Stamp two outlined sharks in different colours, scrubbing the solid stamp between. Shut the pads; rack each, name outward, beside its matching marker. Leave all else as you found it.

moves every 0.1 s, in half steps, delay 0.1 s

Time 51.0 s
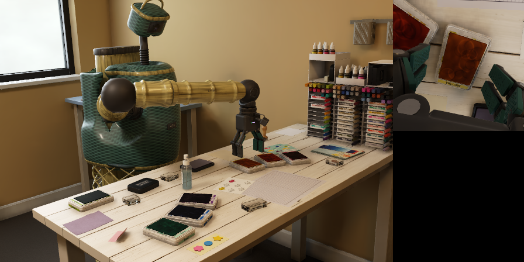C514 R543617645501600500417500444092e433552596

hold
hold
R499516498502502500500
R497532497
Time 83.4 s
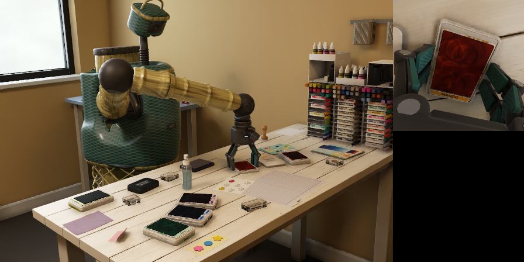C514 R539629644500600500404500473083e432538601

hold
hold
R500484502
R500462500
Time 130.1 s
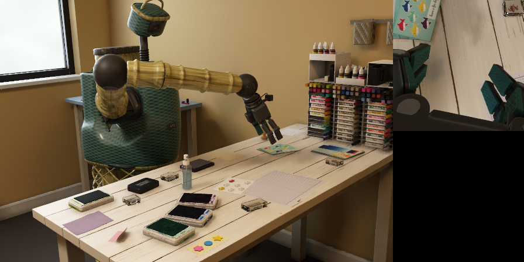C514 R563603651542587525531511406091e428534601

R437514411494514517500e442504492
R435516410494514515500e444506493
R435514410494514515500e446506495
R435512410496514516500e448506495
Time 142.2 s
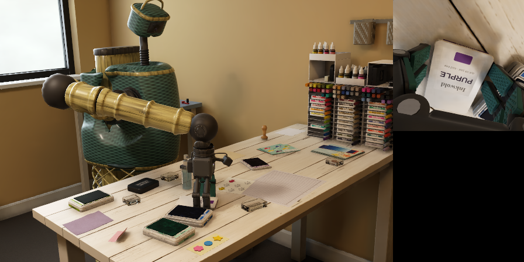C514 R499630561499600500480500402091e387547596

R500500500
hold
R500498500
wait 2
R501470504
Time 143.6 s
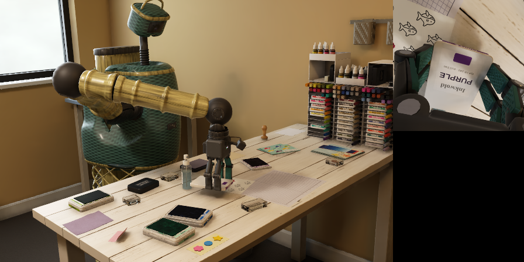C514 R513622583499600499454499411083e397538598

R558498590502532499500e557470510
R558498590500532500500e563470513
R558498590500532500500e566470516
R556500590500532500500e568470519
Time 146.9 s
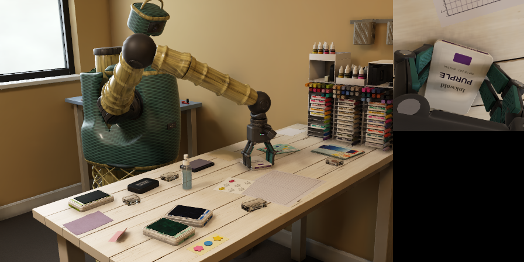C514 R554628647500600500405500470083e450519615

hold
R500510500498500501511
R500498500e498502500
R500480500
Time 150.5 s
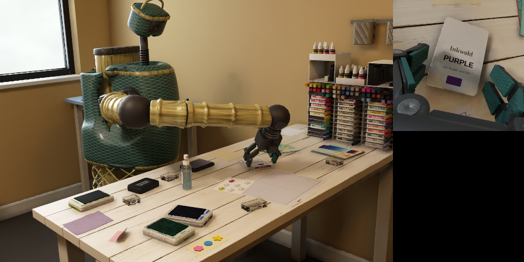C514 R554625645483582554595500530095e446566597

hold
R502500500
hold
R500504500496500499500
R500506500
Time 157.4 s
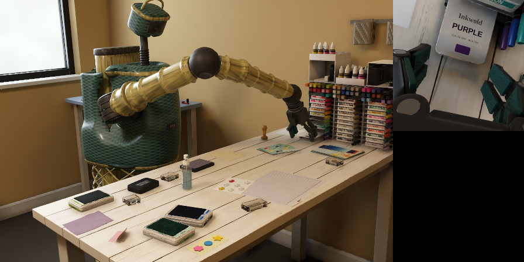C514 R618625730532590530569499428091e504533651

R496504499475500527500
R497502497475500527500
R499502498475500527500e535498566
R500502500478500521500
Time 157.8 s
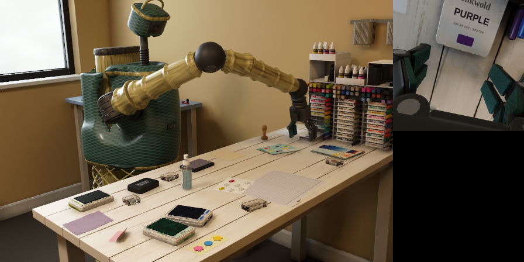C514 R616626729514598513569500428091e510529664

R500502500486500515500
R500500502492500506500
R500500502
hold
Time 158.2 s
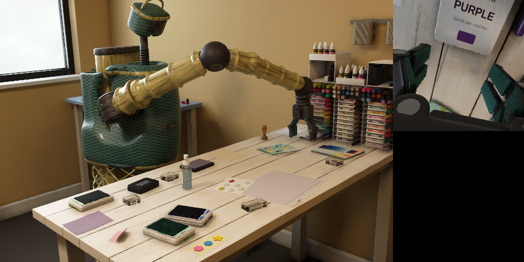C514 R616626729504600502569499428091e515530672

R500500500500500500460
R500500500500500500460
R500500500500500500460
R498500500500500500473
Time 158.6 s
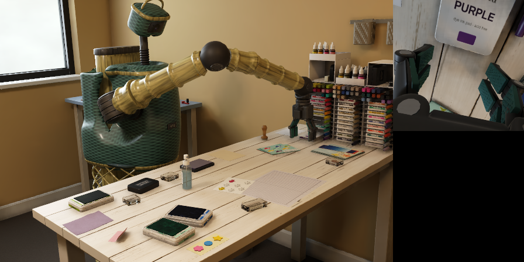C514 R616626729504600502569499428073e515530673

hold
R500498500
hold
hold
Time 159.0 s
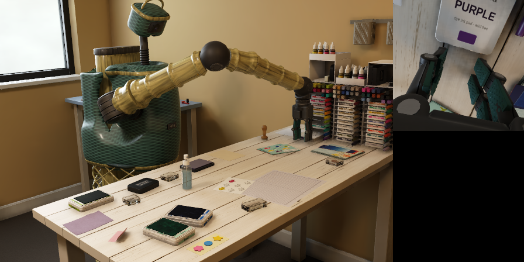C514 R616626729504600502569499428046e515529672

hold
R510500511502498500500
R521500522504498499500
R527502525505500495500
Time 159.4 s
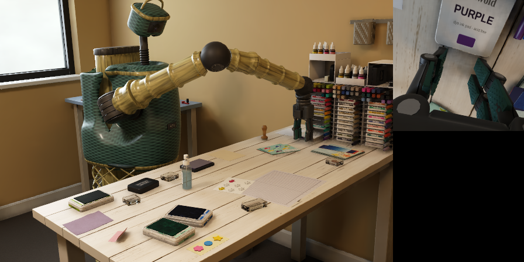C514 R618626730503600503570500428046e515530673

R527500525508500492500
R532500528512500486500e506520493
R540500530514500483500
R540502530517500481500
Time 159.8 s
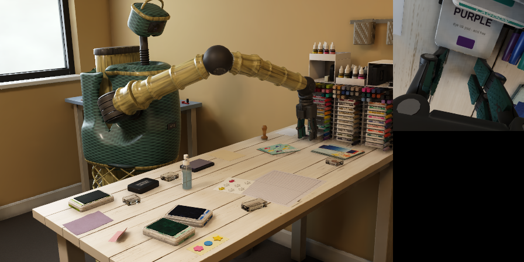C514 R624626736510599510570500428046e517534674

R535502527516500483500
R528500521512500486500
R520500517508500492500
R512500511505500495500
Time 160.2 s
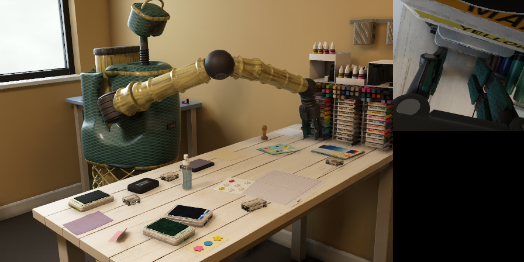C514 R631626742521596520570500428046e519538673

hold
hold
hold
R480486481
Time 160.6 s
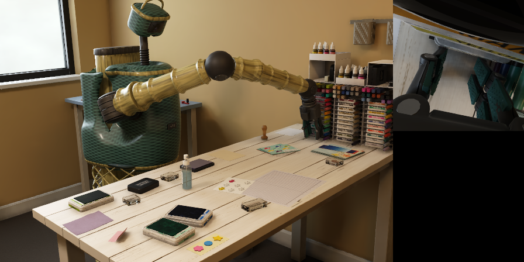C514 R632626742521595521570500428046e519539673

R458472461e464468452
R439460440e449460432
R431462430500500500540e438454427
R431472419500504502540e435458429
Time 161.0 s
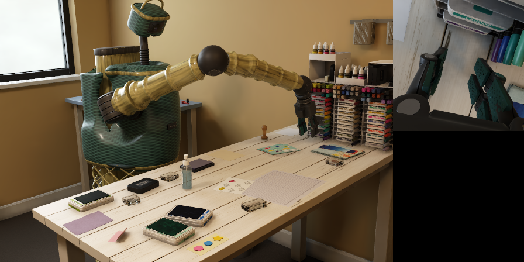C514 R623620733522595521570499428046e512533664

R433482414499510506540e438464435
R436494408499512506535e439470440
R438498407497514505500e438474442
R436500406497514505500
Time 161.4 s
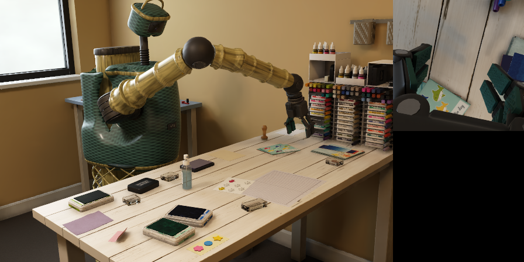C514 R609617714522596518565500424093e498524650

R438498407499512506500
R438500407499512506500e436484449
R438500407497514505500e434486451
R436500406497514505500e433486453
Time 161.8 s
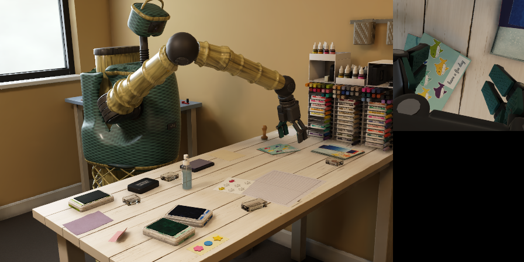C514 R594617692521597514555500417093e481519635

R436498406497512505500e433486455
R438500407497512505500e432488459
R440500407499514506500e433492461
R438500407499514506500e431494463
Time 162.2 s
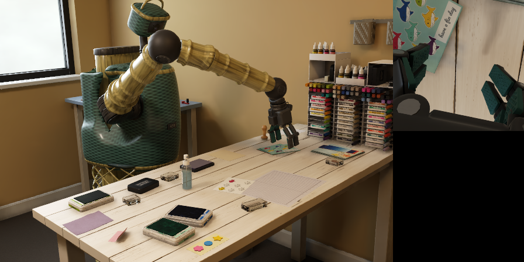C514 R581618672519598511547501412093e466517625

R438498407497514505500e430494464
R438500407497512505500e432496467
R440500407497512505500e433498471
R440498409497514505500e432500473
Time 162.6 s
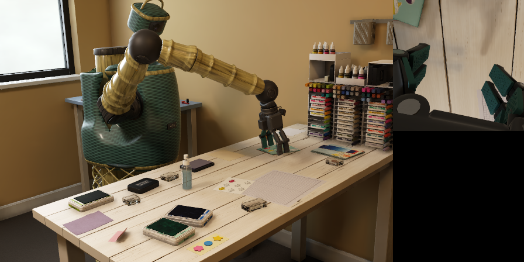C514 R570617654517598508540501408093e454516619

R438498409497514505500e432502473
R438498407497514505500e434502476
R440500407499514506500e435504478
R440500407499516506500e437506479
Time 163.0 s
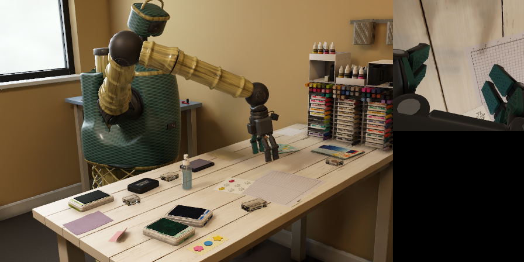C514 R557617634515599505530500405093e439516613

R440500407499518504500e439506481
R440498407499520504500e438508483
R438498409499520506500e442510486
R440500409499520506500e446510487
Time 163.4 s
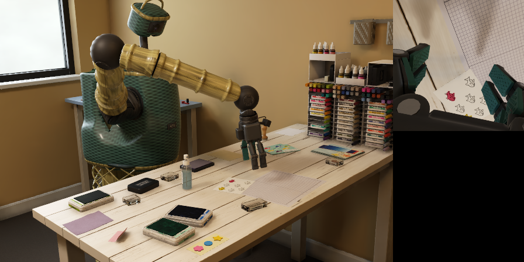C514 R544617613513599503517501401093e425518609

R440500407499520506500e449510490
R440498409499520506500e451512490
R440500409501520506500e455514491
R442498410501520506500e457512492
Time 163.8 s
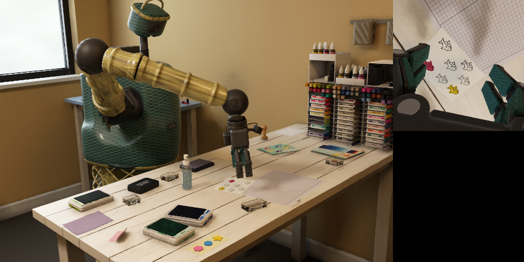C514 R529617591509600502500502400093e411522605

R440498409499520506500e461512492
R440498409499520506500e463512493
R440500409499520506500e466514494
R442500408499520506500e470514495
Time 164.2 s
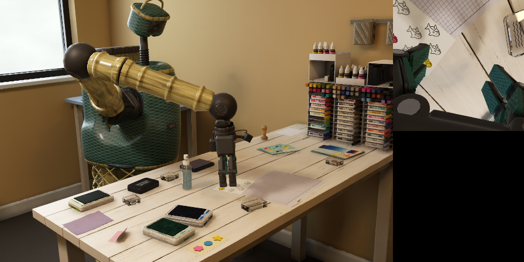C514 R518617574506600501487502401093e404525604

R440500407499520506500e475516494
R440498407499518504500
R440500409499518504500
R442498410499520506500e489514495
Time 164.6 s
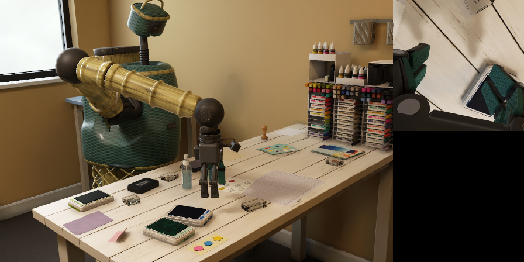C514 R503617551503600501471501404093e397529602

R445498414499520506500e493516494
R455498431499514504500e497512495
R468498453497510503500e499506496
R487498478
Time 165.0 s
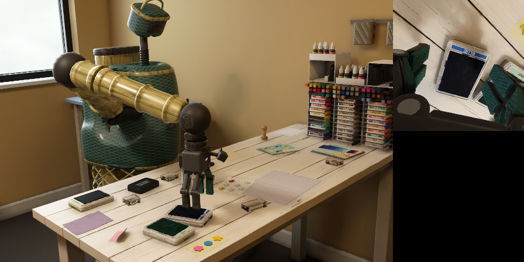C514 R493617536501600500460501408093e396532601

R497498495
hold
R502498500500500500500
hold
hold
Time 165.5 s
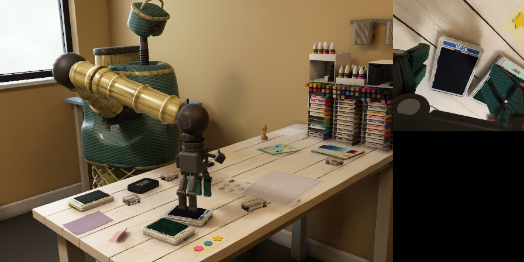C514 R493617535500600500460500408093e396532601

hold
R500498502
hold
R501498502
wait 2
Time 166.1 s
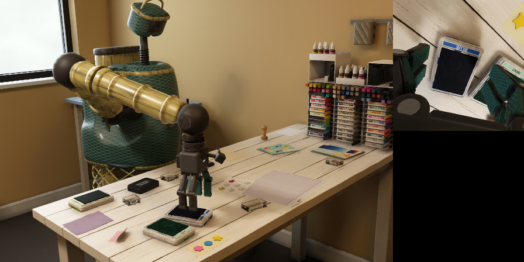C514 R493617535500600500460500408093e396532601

R500498502
hold
R500506502
R499520504
R499532504500500502500
R501532504
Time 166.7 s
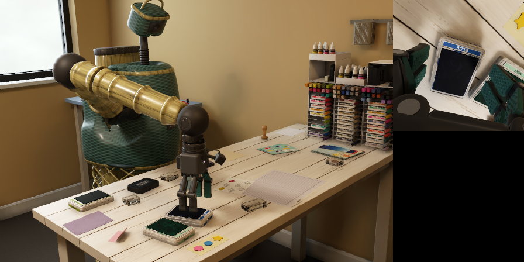C514 R493620535500600500460500408093e396533600

R501528502
R500524502
R500520502
R501512502
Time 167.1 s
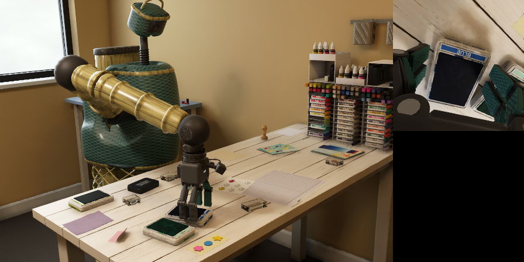C514 R493626535499600500460499408093e397534600

R501504502
hold
R500500500500502500484
hold
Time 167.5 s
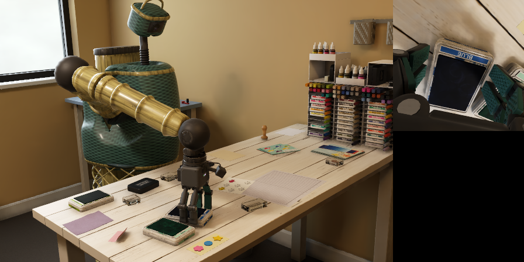C514 R493627535499600500460499408093e397534599

R500498500500500500500
R500498502
R501494502
R503472505e493496502
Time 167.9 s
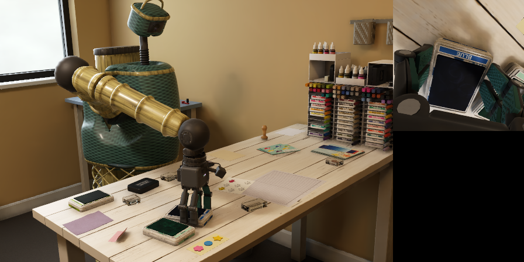C514 R493628535499600500459499409084e397534599

R505452512500502500490
R517458541500510500500
R530478571500518500500
R538492590500524502500e505470514
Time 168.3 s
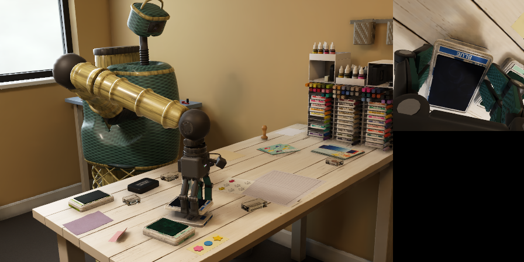C514 R494621539500600500456500410083e396531601

R539496594502526500500
R539498592502524500500
R537502585502522500500e517472514
R528516564500516500500e515488506
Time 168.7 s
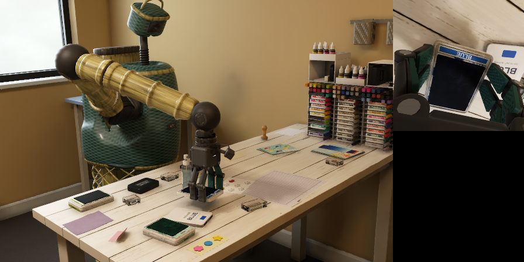C514 R502620558499600499441499419083e398524604

R515534539500510500500
R504544515
R501538504
R500524502
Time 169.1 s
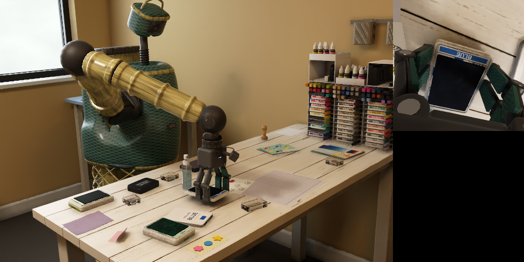C514 R506626567499600499434499425083e402523605

R500512502
R501504502
hold
R500500500
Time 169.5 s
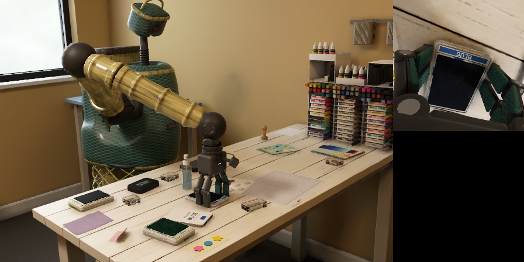C514 R506630568499600500434499425083e403524604

hold
hold
hold
R500500502500500500510
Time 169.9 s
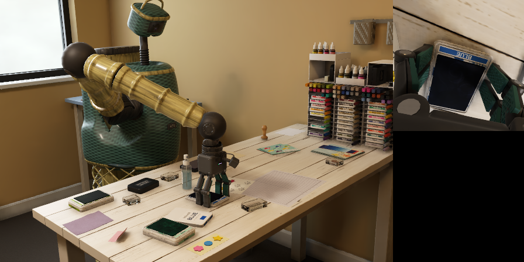C514 R506630568499600500434499425083e403524604

R500500502500500500509
hold
hold
R502484500
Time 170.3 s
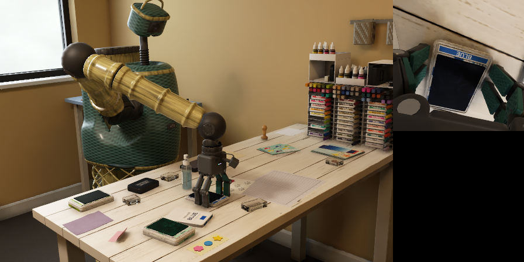C514 R506630568499600500434499425093e402524604

R502456500e490490506
R494444484500496500500
R480452456500488500500
R470470429500482500500
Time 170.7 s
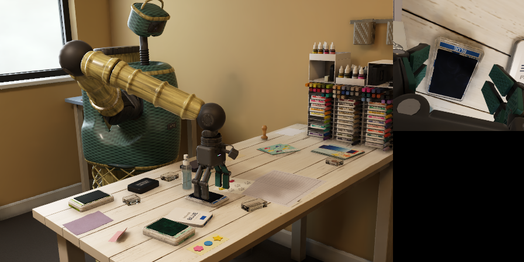C514 R505622565499600500436499423092e400523605

R464488413500478500500e482528487
R463496407500474500500e485536484
R461498406500474500500e492534484
R466498420498478501500e497526487
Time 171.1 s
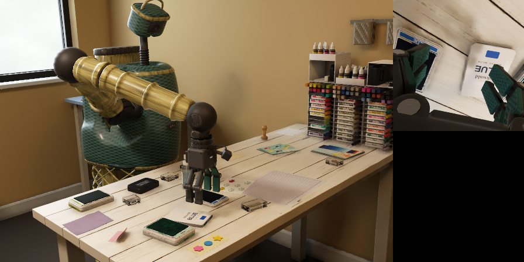C514 R496619544500600501453500412092e396529602

R475498442498484501500
R485498468498492500500
R495498486
hold
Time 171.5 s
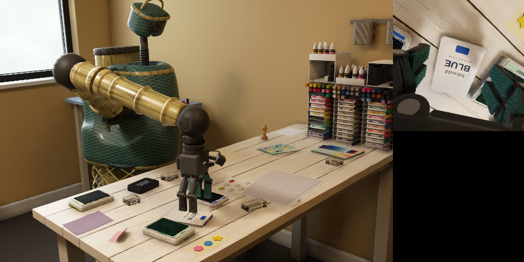C514 R493619535500600500459500409092e396532600

hold
hold
hold
R501514502500498500500
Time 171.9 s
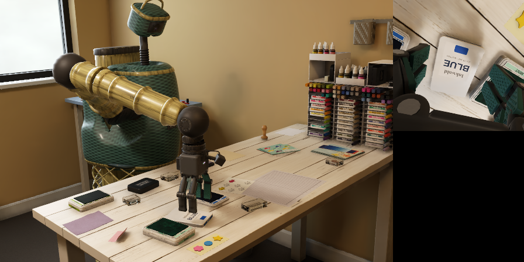C514 R493619535500600500459500409092e396532600

R501528502
R501536502
R501532502
R501526504
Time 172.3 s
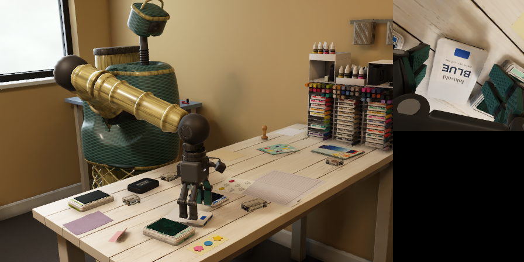C514 R493626535500600500460500408093e397534600

R500522502
R500516500
R500508500
R500502502
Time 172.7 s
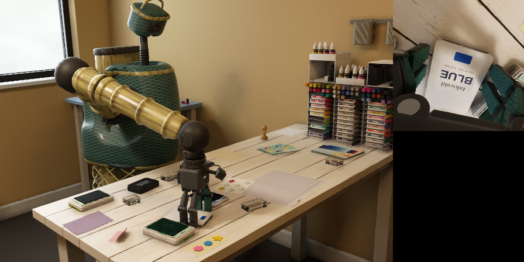C514 R493629535500600500460500408093e398535599

R500500502500500502480
hold
R501498502500500500500
hold
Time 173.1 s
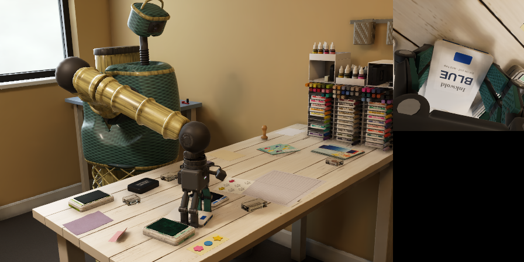C514 R493630535499600500460499408083e398535599

R500494502
R501470502e493496502
R505448512500502500500e490486508
R520456544500510500500e495474511
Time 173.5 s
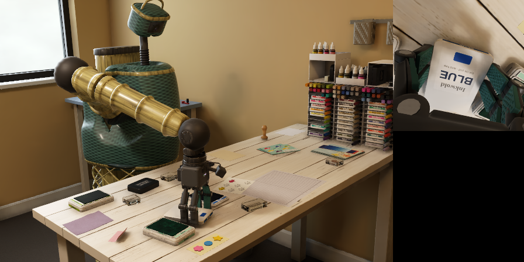C514 R493624536500600500459500409083e396534600

R534478578500520500500e503466515
R543494595500526502500e508464516
R542496599500526500500e513466515
R539498594502526500500e515468514
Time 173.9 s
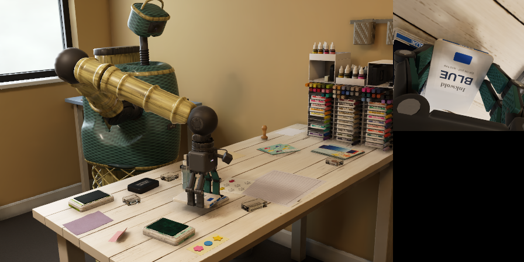C514 R500622552499600499446499416083e397528602

R535502583502524500500e518474513
R526514556502516500500
R513524530
R503520511
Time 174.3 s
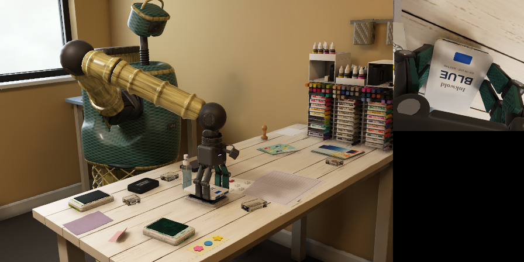C514 R506624567499600500435499424083e402523605

hold
hold
hold
R500506500499500498500
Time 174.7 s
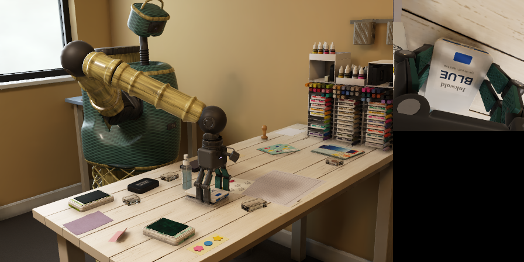C514 R506625568499600500435499424083e402523605

R500510500
R500510500
R501508502
R500508502
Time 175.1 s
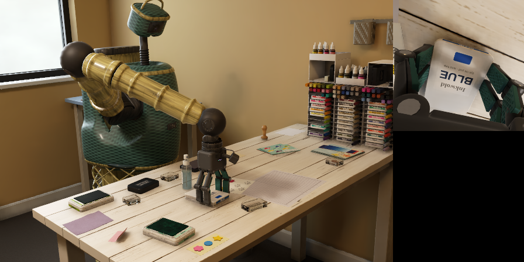C514 R506628567500600499435500424083e402524604

R500508502
R500514500499500498500
R500520500
hold
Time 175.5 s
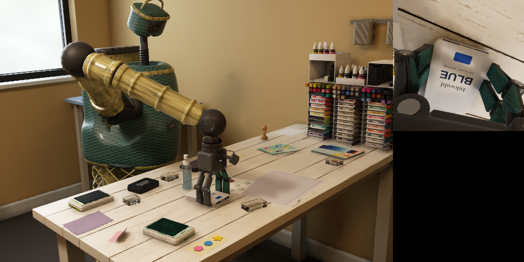C514 R506628568500600499435500424083e402524604

R500518500499500498500
hold
hold
R500508500499500498511
